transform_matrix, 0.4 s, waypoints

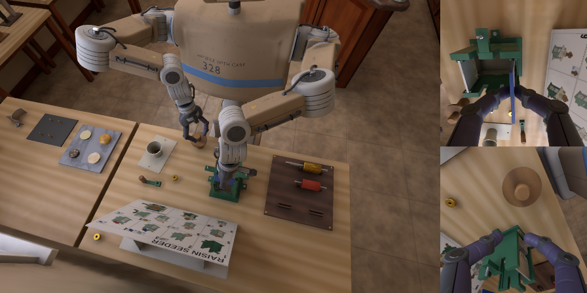R 287 -78 144, 15 21 -97, -82 58 0, 28, tips 0 -23 146, 0 22 146. L 447 67 175, 0 -11 -99, 100 1 0, 0, tips 0 7 146, 0 -8 146. Base. Camera 706 153 913, -45 -16 -88, -26 97 -4
right matrix: -0.556 -0.818 0.146 0.287 -0.791 0.575 0.209 -0.078 -0.255 0.001 -0.967 0.144; gripper: 0.028; thumb: 0.000 -0.023 0.146; index: 0.000 0.022 0.146
left matrix: -0.013 1.000 -0.004 0.447 0.994 0.013 -0.112 0.067 -0.112 -0.005 -0.994 0.175; gripper: 0.000; thumb: 0.000 0.007 0.146; index: 0.000 -0.008 0.146
base: 0.000 0.000 0.000

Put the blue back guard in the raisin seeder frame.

right matrix: -0.556 -0.818 0.146 0.287 -0.791 0.575 0.208 -0.078 -0.254 0.000 -0.967 0.144
left matrix: -0.014 1.000 0.001 0.448 0.992 0.014 -0.122 0.064 -0.122 -0.001 -0.993 0.174; thumb: 0.000 -0.002 0.142; index: 0.000 0.006 0.139
